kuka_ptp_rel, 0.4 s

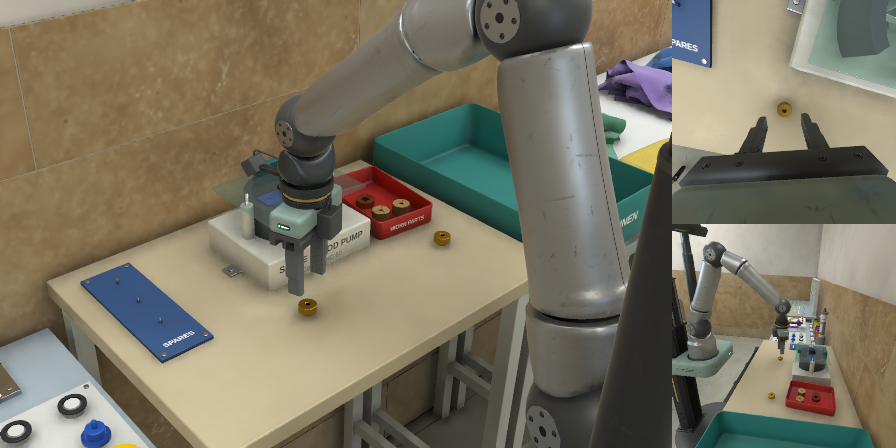R joints 15 18 16 114 -6 49 -16, 483 -14 65, 0 0 -100, 34 -94 0, 48. Torso joints 414. Camera -239 576 710, 64 -57 -52, -66 -75 1

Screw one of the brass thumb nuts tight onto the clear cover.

PTP_REL {A1 -0.78, A2 3.39, A3 -0.85, A4 1.99, A5 -1.44, A6 -5.28, A7 1.12}
GRIP(42.3)
